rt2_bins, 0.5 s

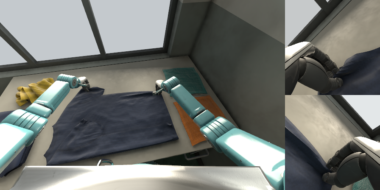R 587 -110 766, 0 0 -100, 98 19 0, 6, tips 15 33 125, 21 53 126, 4 55 125. L 616 393 766, 0 0 -100, -98 -19 0, 8, tips 15 -33 124, 21 -56 125, 5 -55 125. Base. Head 0 55. Camera 129 0 1383, 58 0 -82, 0 -100 0

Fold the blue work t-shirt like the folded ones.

0 128 128 128 128 128 128 255 129 133 127 128 124 127 128 125 128 128 128 128 128 128 128 255 128 125 129 128 134 128 128 134 128 128 128 128 128 128
